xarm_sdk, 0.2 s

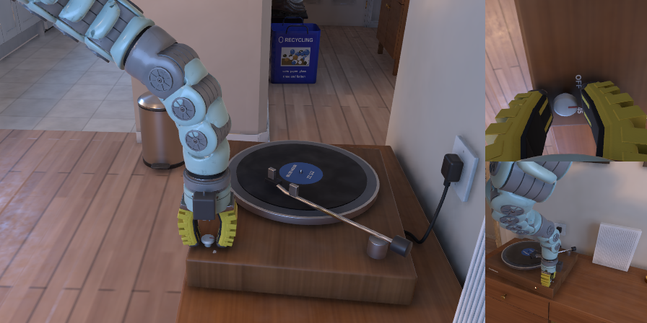R 318 201 858, -1 1 -100, 70 71 0, 28. Camera 816 -203 1345, -63 61 -48, 69 73 1
arm.set_servo_cartesian([318.1, 201.2, 858.2, -180.0, -0.5, 135.3])
arm.set_gripper_position(269)

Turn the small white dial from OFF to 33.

arm.set_servo_cartesian([318.6, 201.4, 863.5, -180.0, -0.5, 135.4])
arm.set_gripper_position(660)
